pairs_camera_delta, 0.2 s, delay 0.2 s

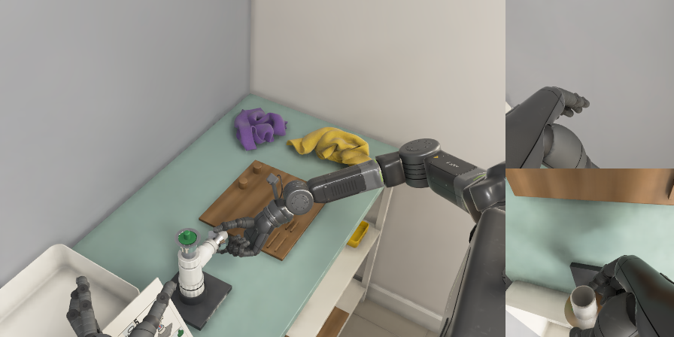R -84 176 1361, -94 18 -28, -4 78 63, 36, tips 15 11 124, 15 80 125, 7 44 70, -10 41 63, -21 40 57. L -172 162 749, 2 -78 62, 100 4 1, 96, tips 15 12 123, 21 -106 124, 4 -106 125, -13 -107 122, -28 -104 102. Base. Camera 1142, 2 -75 -66

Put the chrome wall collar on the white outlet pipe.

R: position x=-5 y=+5 z=-6 grip=-15 thumb thumb_x=-1 thumb_y=+3 thumb_z=+0 index index_x=+0 index_y=-3 index_z=+0 middle middle_x=+0 middle_y=+0 middle_z=+0 ring ring_x=+0 ring_y=+0 ring_z=+0 little little_x=+0 little_y=+0 little_z=+0 | L: position x=+0 y=+0 z=+0 rotation rx=+0.1 ry=+0.0 rz=+0.0 | base forward=+0 left=+0 turn_left=+0.0
